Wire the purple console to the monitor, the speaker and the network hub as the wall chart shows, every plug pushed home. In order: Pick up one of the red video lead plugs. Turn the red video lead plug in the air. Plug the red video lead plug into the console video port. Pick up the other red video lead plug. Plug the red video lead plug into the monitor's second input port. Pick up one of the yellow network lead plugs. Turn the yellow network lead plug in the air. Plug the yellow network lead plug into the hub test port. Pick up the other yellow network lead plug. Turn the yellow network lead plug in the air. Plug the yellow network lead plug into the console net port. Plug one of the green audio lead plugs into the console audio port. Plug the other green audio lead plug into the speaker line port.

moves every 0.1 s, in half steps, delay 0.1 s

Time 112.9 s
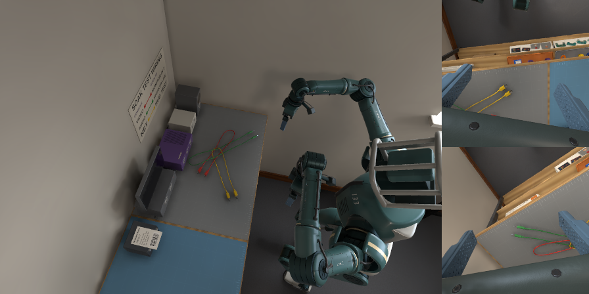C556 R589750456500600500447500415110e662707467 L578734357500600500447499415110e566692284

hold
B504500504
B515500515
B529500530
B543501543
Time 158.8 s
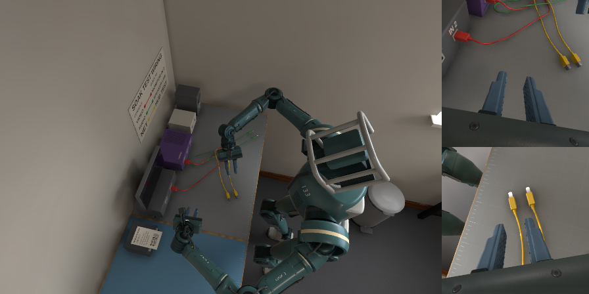C556 R524790404517582445404500471027e572742484 L482788356518558580598499479024e532749268

R500500498500498502500 L520486464553544481500
L519490469546540479500
L515494476535532481500
L511496485521522487500
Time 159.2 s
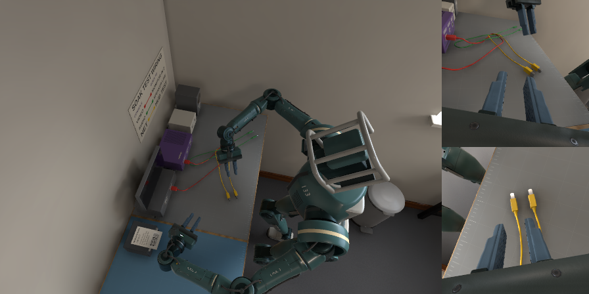C556 R524791403518582446405500468027e570742483 L486785348550520584586500449024e528760278

L507498494510512491500
L504500499503506495500
hold
hold
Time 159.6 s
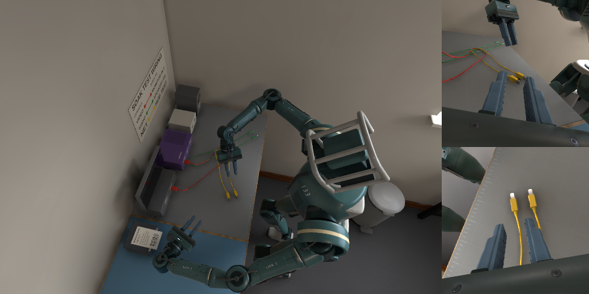C556 R524791403518582446405500468027e570742483 L487784346560507580580500440024e526763286

L500500500500500500500
hold
R501506498
R504516491
R510532481
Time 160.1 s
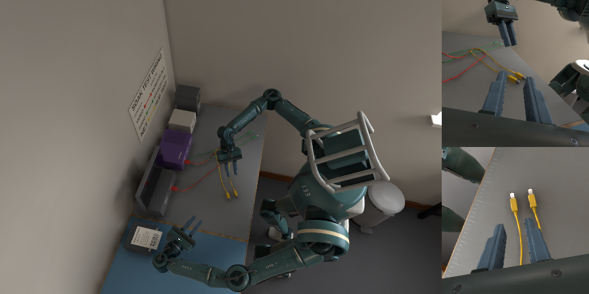C556 R524792403518582446405500468027e570742483 L487784346560507580580500440024e526763287

R513550470500502500500e489514490
R517564461
R519568458
R516564463
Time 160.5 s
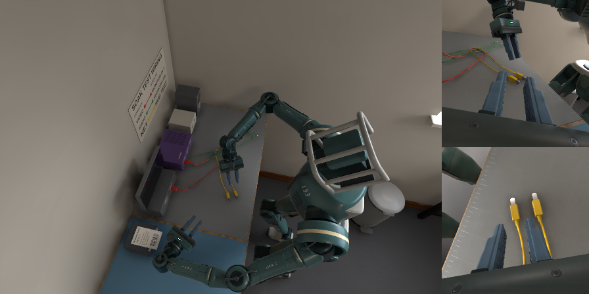C556 R527803396518582446405500468027e568746481 L487784346560507580580500440024e526763286

R511554470
R509542479
R505526486
R502514493
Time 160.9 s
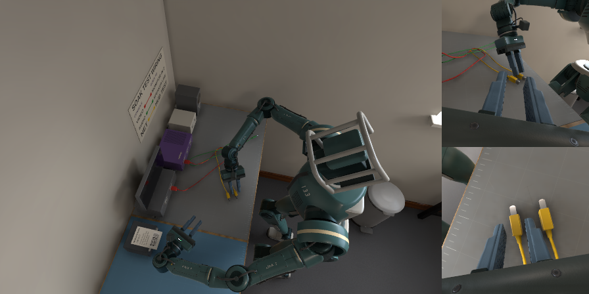C556 R530814390518582446405500468027e566751477 L487784346560507580580500440024e526763286

R501506496
hold
hold
R500500500500500500474
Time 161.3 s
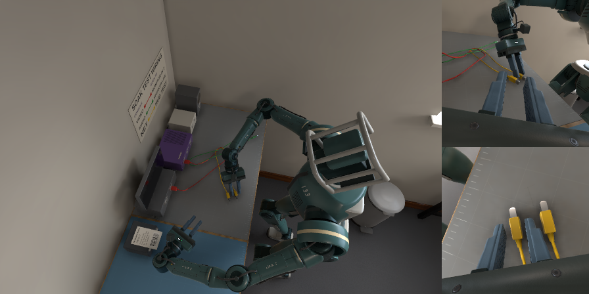C556 R530815389518582446405500469027e565752477 L487784346560507580580500440024e526763286

hold
hold
hold
hold
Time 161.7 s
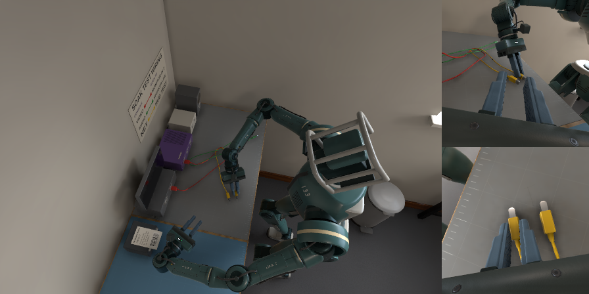C556 R530815389518582446405500469012e565752477 L487784346560507580580500440024e526763286

hold
R500492500 L501500514
R502482501 L506500532
R503466503500504500500 L514500556e499498504
R500450510500508500500 L519500580
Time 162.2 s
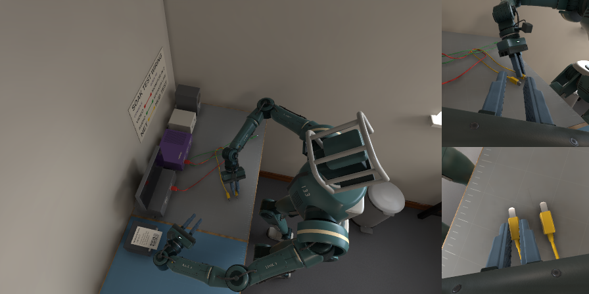C556 R530813389518582446405500469012e565752477 L488784349560507580580500440024e526764287

R492438527498520499500 L524500601
R482436544496534499500 L527500611
R470442565496550499500 L526500617
R462450579496560499500e570466551 L526500617
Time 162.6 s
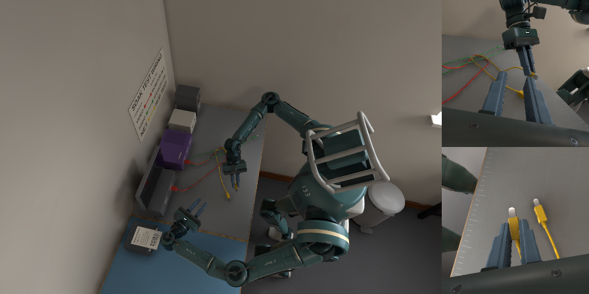C556 R528801395509581442401500483012e571746483 L493784369560507580580500440024e525765291

R458458588496566499500 L527500619
R456464591496568501500 L528500617e491502566
R459468584496564501500 L529500610
R466472572497556503500 L528502598
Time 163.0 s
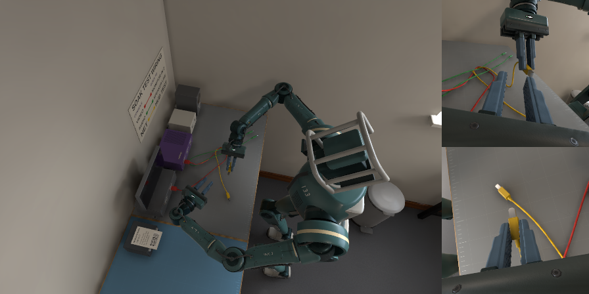C556 R520791413481579442405500531012e587740493 L499784395560507580580500440024e523767304

R475478551499540502500 L525504578
R483484533498524500500 L522502558
R492492516500512500500 L517502535
L511502518
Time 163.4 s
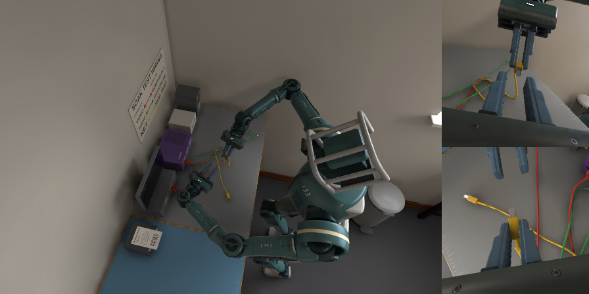C556 R514786425463578449419500558012e595738496 L505785412560507580580501440024e523767315

L504500507500500498500
hold
hold
hold
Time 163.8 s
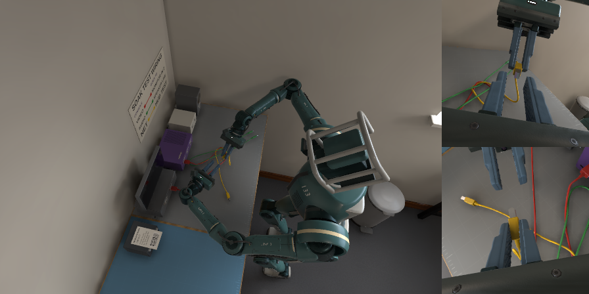C556 R514786425462578450420500560012e596737496 L506785415560507580580500440024e524768317

hold
hold
L500502498
hold
hold
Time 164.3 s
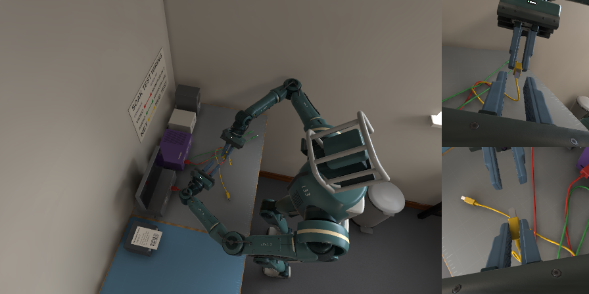C556 R514786425462578450420500560012e596737496 L506785414560507580580500440024e524768317

hold
L506502507
L513506513
L521510520
L524512523
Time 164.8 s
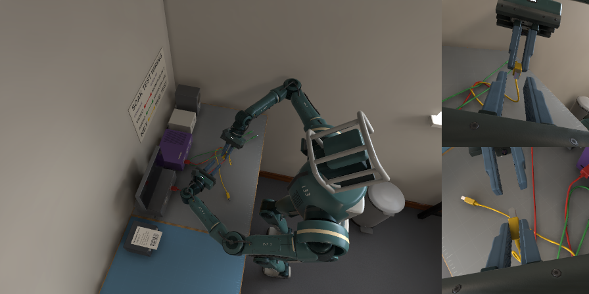C556 R514786425462578450420500560012e596737496 L508786416560507580580500440024e524768317

L524510523
L520506522
L512502516
L507502511
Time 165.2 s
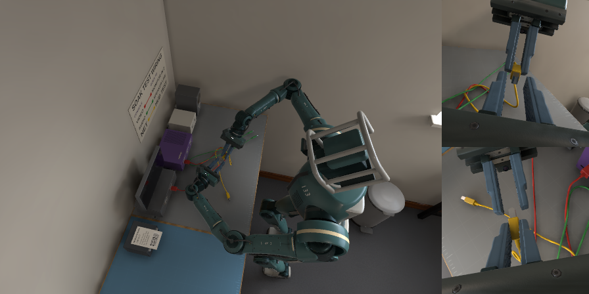C556 R514786425462578450420500560012e596737496 L513788421560506580580500440024e525770318

L503502505
hold
hold
L500498500500500500476
hold
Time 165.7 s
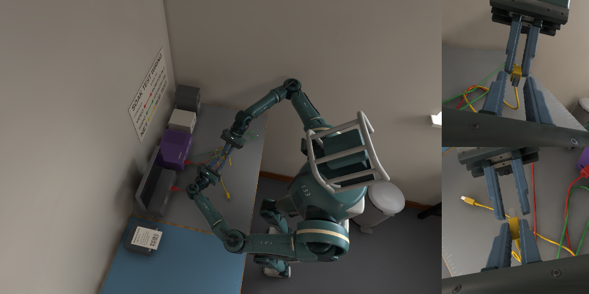C556 R514786425462578450420500560012e596737496 L513788422560507580580500440024e525771319

hold
hold
hold
hold
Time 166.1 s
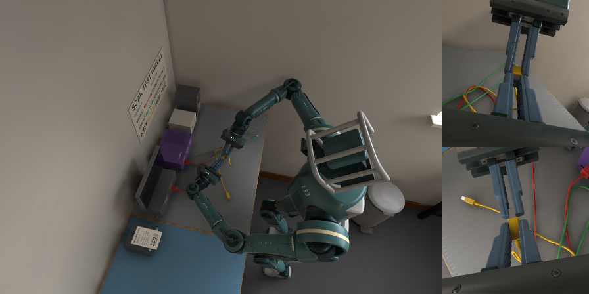C556 R514786425462578450420500560012e596737496 L513788422560507580580500440007e525771319

hold
hold
R500500500500500500516
hold
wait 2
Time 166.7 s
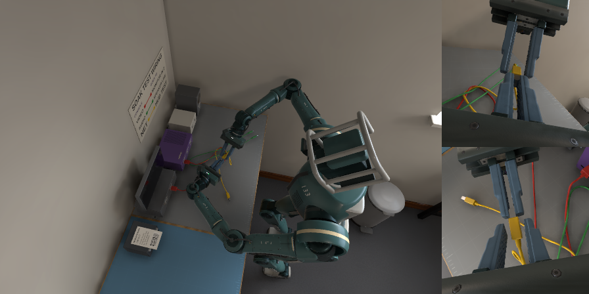C556 R514786425462578450420500560028e596737496 L513788422560507580580500440007e525771319

R501498504
R506498507
R512496514 L500500500494500491500
R518496522 L500500500482498478500
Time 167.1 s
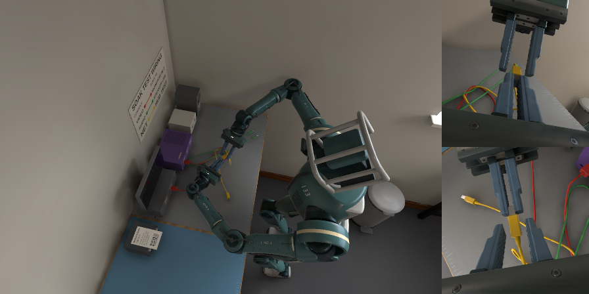C556 R515786426462578450420500560028e596737497 L513788422560507580580499440007e525771319

R521494528 L500500500466496455500e493484496
R524494531 L500500500451494432500
R519494526 L500500500441494420500
R514496517 L500500500439494416500
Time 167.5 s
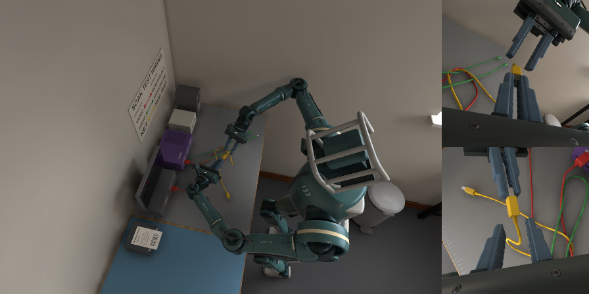C556 R519785432462578450420500560028e603738499 L513788422560507580572452450007e524768319

R509498510 L500500500438494414500
L500500500438494414500
L500500500444494423500e492478502
L500500500457494440500
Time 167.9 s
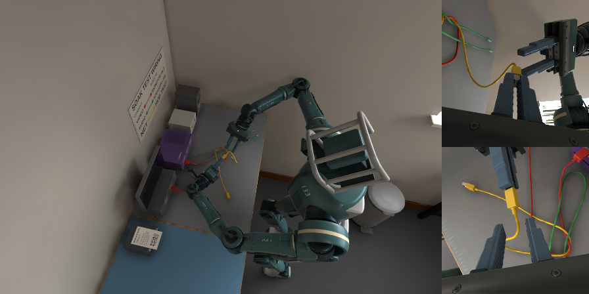C556 R521784434462578450420500560028e607738499 L513788422560507580527404488007e523764319

L500500500472496461500
hold
L500500502497500497500
hold
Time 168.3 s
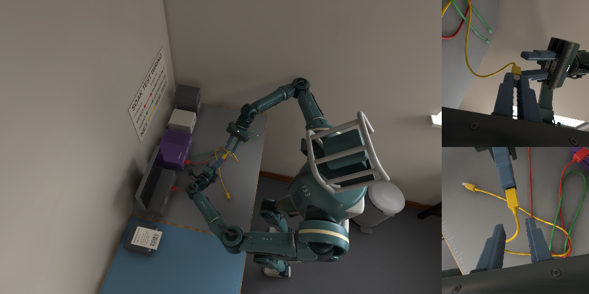C556 R521784434462578450420500560028e607738499 L513788422560507580504400506007e522762319

L500500500
R498500499
R494500491
R488500482
R479502474
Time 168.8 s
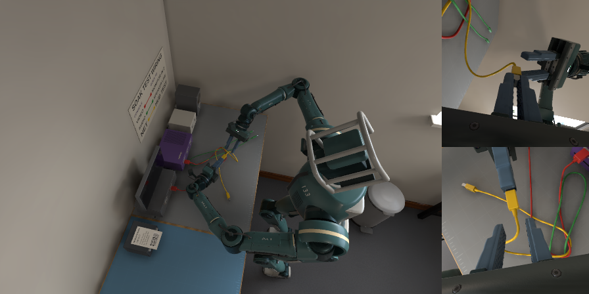C556 R520784433462578450420500560028e606738499 L513788422560507580504400506007e522762319

R474504469500498500500
R476508471
R480510476
R488508484
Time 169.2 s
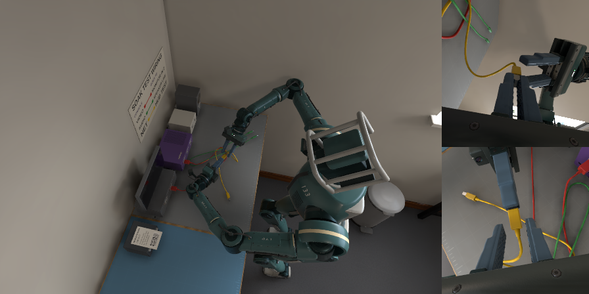C556 R515785427463578449419500559028e598738497 L513788422560507580504400506007e522762319

R494506491
hold
hold
hold
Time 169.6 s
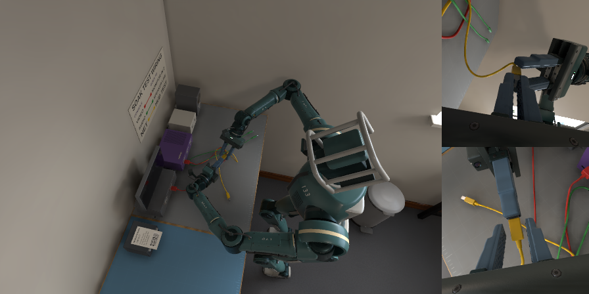C556 R514786425463578449419500559028e595738496 L513788422560507580504400506007e522762319

hold
R500498502
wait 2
R500500502500498500472
hold
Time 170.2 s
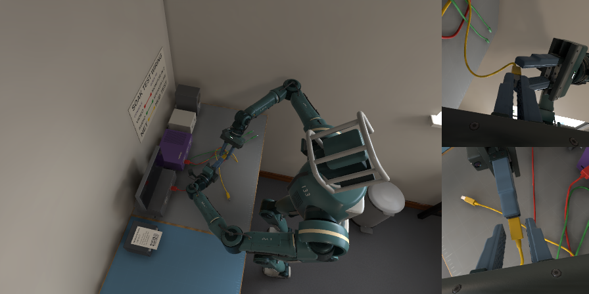C556 R514786425463578449419500559028e595738496 L513788422560507580504400506007e522762319

hold
hold
hold
hold
L500500500500500500519
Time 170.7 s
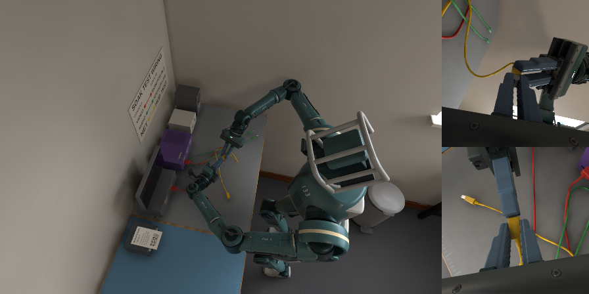C556 R514786426463578449419500558014e596738496 L513788422560507580504400506007e522762319

hold
hold
hold
hold
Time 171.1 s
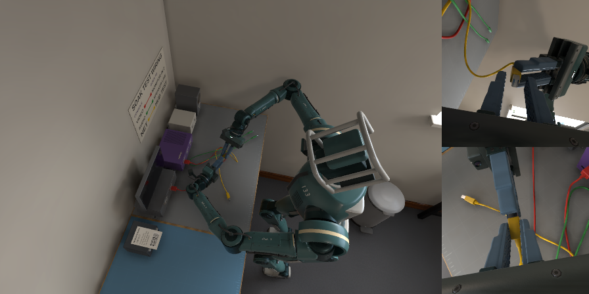C556 R514786426463578449419500558014e596738496 L513788422560507580504400506026e522762319

hold
L497500497
L491498490
R497502505500504500500 L484496475
R494504518500510500500e509492502 L476496459497500503500
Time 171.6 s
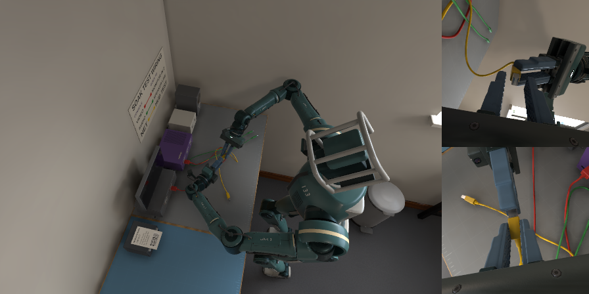C556 R514786426463578449419500558014e596738496 L512788420560507580504400506026e522762319

R487508538500518500500 L469494442492498508500
R479512565502530500500 L468490426483494516500
R472518587501540498500 L473484414474492527500
R467520603503550497500 L481482404466490537500
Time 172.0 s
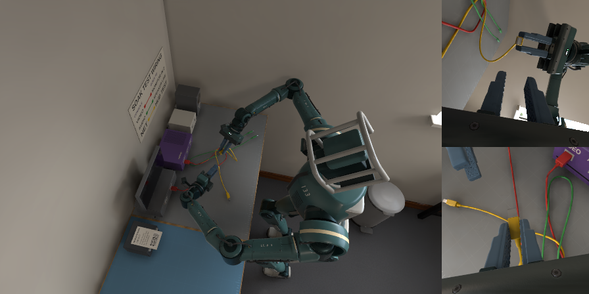C556 R510788436455578457430500572014e599738497 L506786407556520581513402515026e520757308

R463518612503554497500e513502501 L487480402466488545500e512394396
R463518618501556498500e515498503 L488480400467488551500
R463520618501554498500 L488480400470490555500
R463520618503554497500 L490480400473494558500
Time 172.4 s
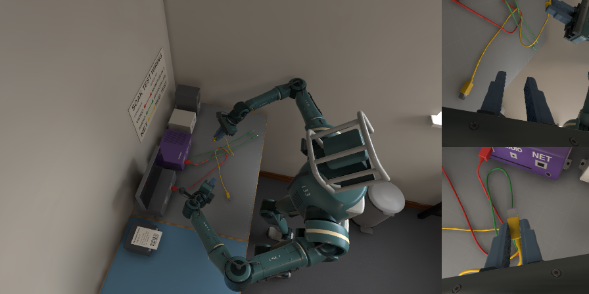C556 R502793460444580477463501593014e603738498 L502782385535555576542419540026e522735286

R464522616503554495500 L490480400475496559500
R465526611501554496500 L490480400480498562500
R464532599501548498500 L490480400484502563500
R463538585502538500500 L490480398487504565500
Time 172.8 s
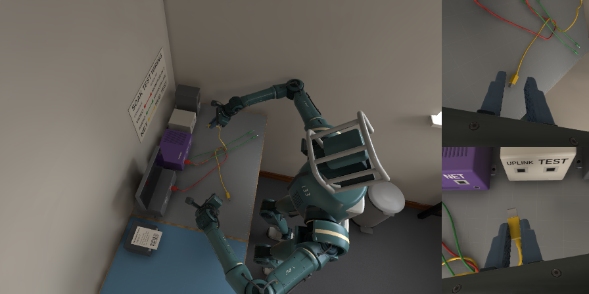C556 R495798485442582501502501600014e600739498 L500777364502575566571452552026e535720267

R464538562502528500500 L491482405490506562500e582524412
R466532537500516500500e457504486 L494484417495508557500e578552422
R471522517500508500500 L494488433496508544500e564550441
R477512508 L495492456497506530500
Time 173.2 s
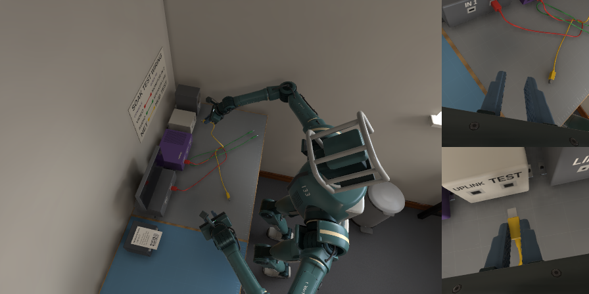C556 R487805497444582511520500598014e592741495 L498774344472572563586490550026e552724249

R488510503 L498498476498504517500
hold
L500500498
hold
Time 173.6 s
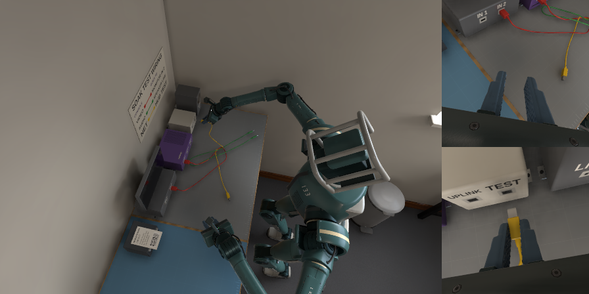C556 R485806497444582511520500598014e588741494 L498773340466569564588500547026e559729243

hold
R492498500
R485498499
R477500499
R476500504
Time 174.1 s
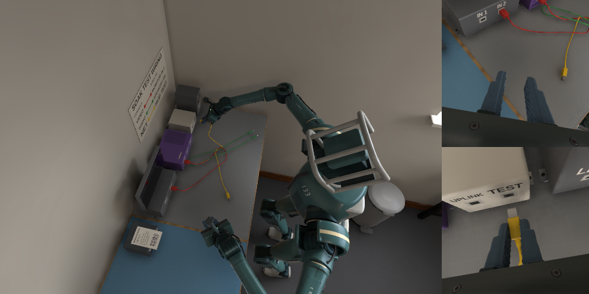C556 R483806497444582511520500598014e587742493 L498773340466569563588500547026e559728243

R476498504
R481500505
R484500502
R488500501
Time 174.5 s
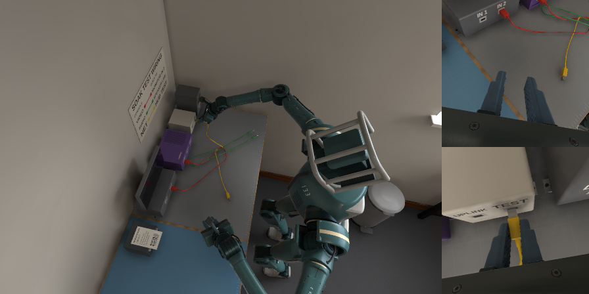C556 R479806498444582511520500598014e582742491 L498773340466569563588500547026e559728243

hold
hold
hold
hold
